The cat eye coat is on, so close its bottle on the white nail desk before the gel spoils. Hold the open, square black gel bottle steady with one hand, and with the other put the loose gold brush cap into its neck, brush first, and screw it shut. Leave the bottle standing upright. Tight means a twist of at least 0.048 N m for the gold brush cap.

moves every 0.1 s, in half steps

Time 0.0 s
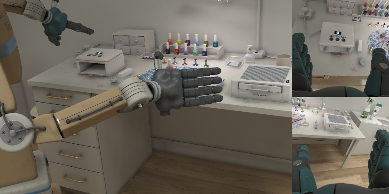C523 R524622551566525571575477438156t500404681i543593684m514593684r486593684l457593684e404614473 L399612720540560570590488459156t500597680i543407683m514407683r486407683l457407683e295552694

R499498498 L497496499t500499500i500501500m500501500r500501500l500501500
R497504509503496501500t500506500i500494500m500494500r500494500l500494500 L501496504497492492500t500494500i500506500m500506500r500506500l500506500
R494516525506490504500t500511500i500489500m500489500r500489500l500489500 L507498515492482482500t500488500i500512500m500512500r500512500l500512500
R489526548510482505500t500511500i500489500m500489500r500489500l500489500 L513500527484468470500t500488500i500512500m500512500r500512500l500512500
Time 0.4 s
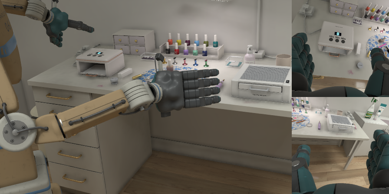C523 R524624553563525574578479441154t500408681i543588684m514588684r486588684l457588684e405614475 L399612722539559571592481466154t500592681i543412684m514412684r486412684l457412684e295555693

R482528571515476506500t500510499i500489500m500489500r500489500l500489500 L520502535477456457500t500489500i500511500m500511500r500511500l500511500
R478520585520472504500t500509499i500489500m500489500r500489500l500489500 L525504538473450450500t500490499i500511500m500511500r500511500l500511500
R473506589525472500500t500510499i500489500m500489500r500489500l500489500 L525506536473448450500t500490500i500511500m500511500r500511500l500511500
R470490588530474496500t500510499i500490499m500490499r500490499l500490499 L527506529473448450500t500490500i500511500m500511500r500511500l500511500
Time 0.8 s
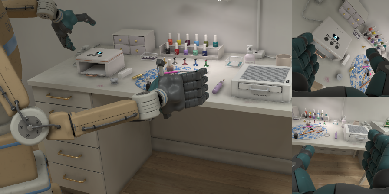C523 R519628572546514588589488455129t500420681i543574684m514574684r486574684l457574684e409616487 L405615731533560572584446507128t500579681i543426684m514426684r486426684l457426684e301568691

R470478586534476493500t500510499i500490499m500490499r500490499l500490499 L530508521473448450500t500490500i500511500m500511500r500511500l500511500
R474466578536480488500t500511500i500489500m500489500r500489500l500489500 L535508516471450451500t500490500i500511500m500511500r500511500l500511500
R478456573539484485500t500512500i500488500m500488500r500488500l500488500 L539510510469450451500t500490500i500511500m500511500r500511500l500511500
R481450563541490484500t500512500i500487500m500487500r500487500l500487500 L544508504468450454500t500490500i500511500m500511500r500511500l500511500
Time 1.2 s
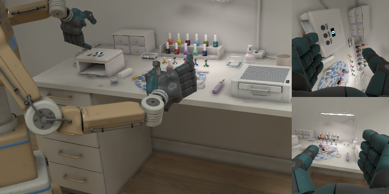C523 R513620592531480593594491467102t500432680i543560684m514560684r486560684l457560684e415616501 L414618735528566570541426554103t500568681i543440684m514440684r486440684l457440684e312581689

R484446554541496484500t500512500i500488500m500488500r500488500l500488500 L547508497468450454500t500490500i500511500m500511500r500511500l500511500
R489454537536502488500t500512500i500488500m500488500r500488500l500488500 L552506491466450455500t500490500i500511500m500511500r500511500l500511500
R494464521527504491500t500512500i500490500m500490500r500490500l500490500 L556506483464452455500t500490500i500512500m500512500r500512500l500512500
R496478508515502495500t500512500i500495500m500495500r500495500l500495500 L563504475465452457500t500490500i500512500m500512500r500512500l500512500
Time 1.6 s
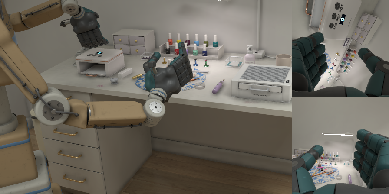C523 R511611600529456585593491464077t500444680i543547684m514547684r486547684l457547684e418615513 L427621733527574561490439578080t500559681i543453684m514453684r486453684l457453684e326589687

Rt500501500i500499500m500499500r500499500l500499500 L567506467463452460500t500489500i500512500m500512500r500512500l500512500
R499496496502500499500t500508500i500496500m500496500r500496500l500496500 L573506461460452463500t500489500i500505500m500505500r500505500l500505500
Rt500502500i500498500m500498500r500498500l500498500 L577506453461452465500t500489500i500506500m500506500r500506500l500506500
R497496499t500505500 L579506446461454467500t500489500
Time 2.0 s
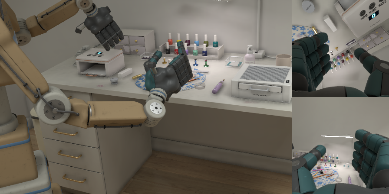C523 R511610600529455584593492464070t500449681i543545684m514545684r486545684l457545684e418615514 L442623726528582550450468581063t500549681i543461684m514461684r486461684l457461684e345596683

Rt500508499i500496500m500496500r500496500l500496500 L577506440461458471500t500497499i500503499m500503499r500503499l500503499
Rt500518497i500492499m500492499r500492499l500492499 L578504436461460473500t500487497i500507498m500507498r500507498l500507498
Rt500504500i500498500m500498500r500498500l500498500 L578506432463462477500t500495500i500501500m500501500r500501500l500501500
Rt500498500i500502500m500502500r500502500l500502500 L575506427462464481500t500492499i500503500m500503500r500503500l500503500
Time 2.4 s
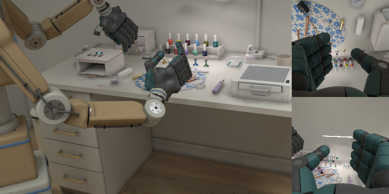C523 R511610600529455584593492464055t500459679i543540683m514540683r486540683l457540683e418615514 L462626710532589533421506561048t500540680i543466683m514466683r486466683l457466683e364600675

L572506425463466483500t500485496i500505499m500505499r500505499l500505499
L568506427466468486500t500500501i500498500m500498500r500498500l500498500
L564510428468472492500
Ri500501500m500501500r500501500l500501500 L556516433470476499500t500506502
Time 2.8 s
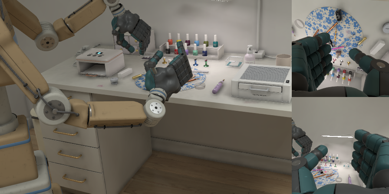C523 R511610600529455584593492464064t500454680i543543683m514543683r486543683l457543683e418615514 L477630694533593517410525536045t500536680i543465683m514465683r486465683l457465683e379600667

L546524442473480507500
L536534456476484516500
L526544470477488525500
L515542480481494525500
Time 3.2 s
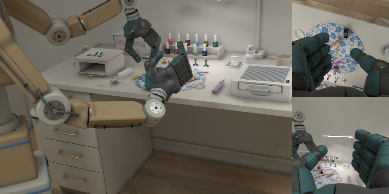C523 R511610600529455584593492464065t500453680i543544683m514544683r486544683l457544683e418615514 L485639686517598502403516520049t500539680i543464683m514464683r486464683l457464683e394593662

L507532489488498521500
L500516494494500513500
L497502497
hold
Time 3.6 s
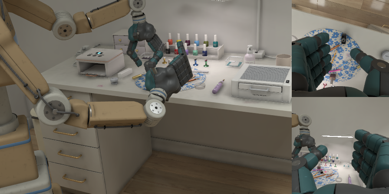C523 R511610600529455584593491464065t500453680i543544683m514544683r486544683l457544683e417615514 L485643684509600498402509519049t500539680i543464683m514464683r486464683l457464683e401588660

L497496499
hold
hold
hold
R497494497 L497492497
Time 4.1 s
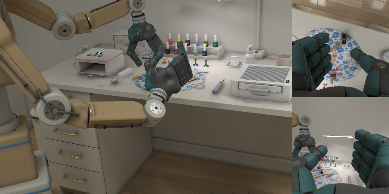C523 R511610600529455584593492464065t500453680i543544683m514544683r486544683l457544683e418615514 L486643685509600498402509520049t500539680i543464683m514464683r486464683l457464683e401588660

R495492497
L497494497
hold
hold
L497510497
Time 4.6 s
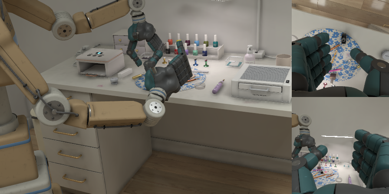C523 R511610600529455584593491464065t500453680i543544683m514544683r486544683l457544683e417615514 L485643684509600498402509519049t500539680i543464683m514464683r486464683l457464683e401588660

L497528497
L497546499500502500500
L497554499500504500500
L497554497
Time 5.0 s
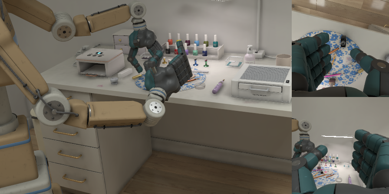C523 R511610600529455584593491464065t500453680i543544683m514544683r486544683l457544683e417615514 L485653685509600498403509521049t500539680i543464683m514464683r486464683l457464683e401589659

L499546496
L497532497501500497500
L497518499
L497506499
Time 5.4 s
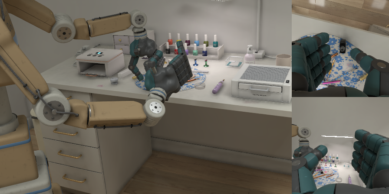C523 R511610600529455584593491464065t500453680i543544683m514544683r486544683l457544683e417615514 L485661685509600498403509521049t500539680i543464683m514464683r486464683l457464683e401590657

L499498496
L497496497
hold
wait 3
L495494497
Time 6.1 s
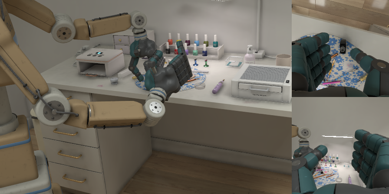C523 R511610600529455584593491464065t500453680i543544683m514544683r486544683l457544683e417615514 L485662685510600498403510521049t500539680i543464683m514464683r486464683l457464683e401590657

hold
hold
hold
L498502501t500495500i500504500m500504500r500504500l500504500
L499508503
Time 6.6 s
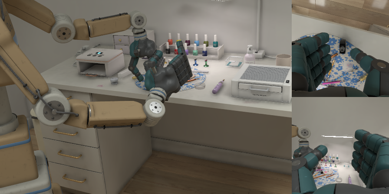C523 R511610600529455584593491464065t500453680i543544683m514544683r486544683l457544683e417615514 L485662685510600498403510521048t500538680i543464683m514464683r486464683l457464683e401590657

L499516504500502500500t500495500i500504500m500504500r500504500l500504500
L499522503t500495500i500504500m500504500r500504500l500504500
L498524501t500495500i500504500m500504500r500504500l500504500
L497522497t500495500i500504500m500504500r500504500l500504500
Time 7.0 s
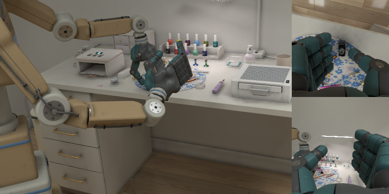C523 R511610600529455584593491464065t500453680i543544683m514544683r486544683l457544683e417615514 L485667686509600498403509522039t500534680i543469683m514469683r486469683l457469683e403588657

L497516497t500495500i500504500m500504500r500504500l500504500
L497510497t500495500i500504500m500504500r500504500l500504500
Lt500495500i500504500m500504500r500504500l500504500
L494496496t500495500i500504500m500504500r500504500l500504500
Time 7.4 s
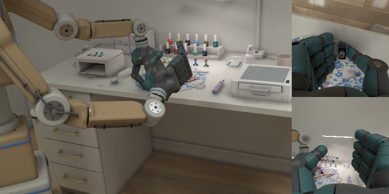C523 R511610600529455584593491464065t500453680i543544683m514544683r486544683l457544683e417615514 L486671686509600498403510522028t500528680i543474683m514474683r486474683l457474683e404587657

Lt500495500i500504500m500504500r500504500l500504500
Lt500495500i500504500m500504500r500504500l500504500
Lt500495500i500504500m500504500r500504500l500504500
Lt500495500i500504500m500504500r500504500l500504500
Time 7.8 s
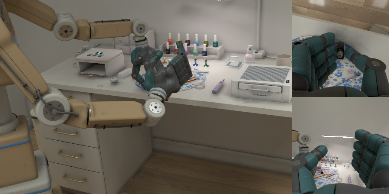C523 R511610600529455584593492464065t500453680i543544683m514544683r486544683l457544683e417615514 L486671686510600498403510522019t500523680i543478683m514478683r486478683l457478683e403588657

Lt500495500i500504501m500504501r500504501l500504501
Lt500498500i500504501m500504501r500504501l500504501
L495492497t500501500i500504500m500499500r500498500l500504500
L495486497i500506500l500506500
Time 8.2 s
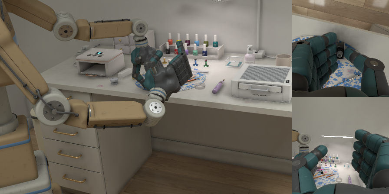C523 R511610600529455584593492464065t500453680i543544683m514544683r486544683l457544683e417615514 L486671686510599498403510522015t500522681i543481684m514481684r486481684l457481684e403588657

L495472497t500500499i500506499l500506499
L497460497
L497452497
L497452497
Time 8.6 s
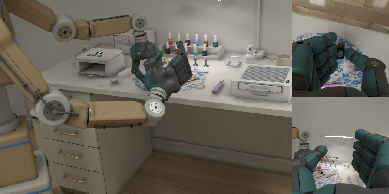C523 R511610600529455584593491464065t500453680i543544683m514544683r486544683l457544683e417615514 L486664686510600498403510522016t500523681i543482684m514482684r486482684l457482684e401589658

L495460497
L495472497t500499500
L497484499t500497499i500501499m500501499r500501499l500501499
Lt500493498i500503499m500503499r500503499l500503499
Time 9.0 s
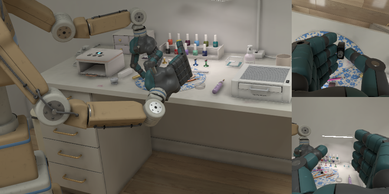C523 R511610600529455584593491464065t500453680i543544683m514544683r486544683l457544683e417615514 L485658686510600498403510522016t500523680i543482684m514482684r486482684l457482684e401589659

Lt500489497i500504499m500504499r500504499l500504499
Lt500489496i500504499m500504499r500504499l500504499
L497490497i500504499l500504499
L497472497i500505498m500505498r500505498l500505498
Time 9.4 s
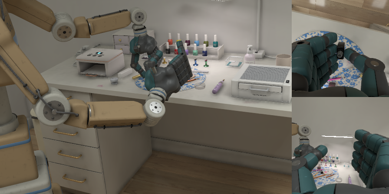C523 R511610600529455584593491464065t500453680i543544683m514544683r486544683l457544683e417615514 L486658686509600498403510522013t500521680i543483683m514482683r486482683l457483683e401589659

L500450494500496500500
L507428489500490500500
L515412480500484500500
L527410468499474503500
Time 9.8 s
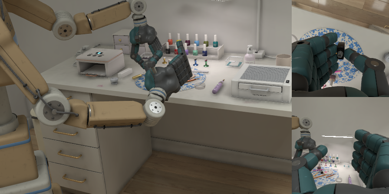C523 R511610600529455584593491464065t500453680i543544683m514544683r486544683l457544683e417615514 L487644684510599499402510515013t500521680i543483683m514483683r486483683l457483683e402587660

L540416455499464503500
L549424439496454501500
L552430428496446501500
L549434418494444502500
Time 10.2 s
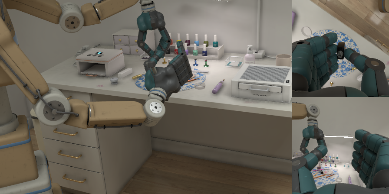C523 R511610600529455584593492464065t500453680i543544683m514544683r486544683l457544683e417615514 L498628672509600500402509481013t500521680i543483683m514483683r486483683l457483683e413578653

R497496497 L545436413492446503500
L539438409492448503500
L534438406491448503500
L526442403489450504500
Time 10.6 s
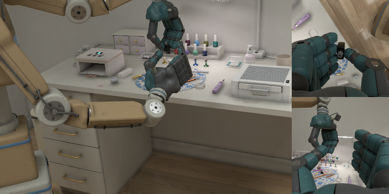C523 R511610600529455584593492464065t500453680i543544683m514544683r486544683l457544683e417615514 L508616655507600498415505447013t500521680i543483683m514483683r486483683l457483683e423567643

L521444400489452504500
L516446398487454504500
L511446399487456506500
L506452405488460508500
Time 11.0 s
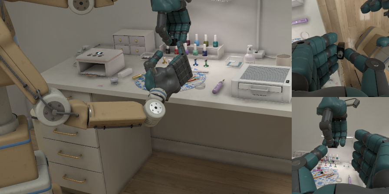C523 R511610600529455584593492464065t500453680i543544683m514544683r486544683l457544683e417615514 L513605633505600491440496420013t500521680i543483683m514483683r486483683l457483683e429557633

L503458415487466506500
L499468439491476503500
L494480464494484502500
L493490485
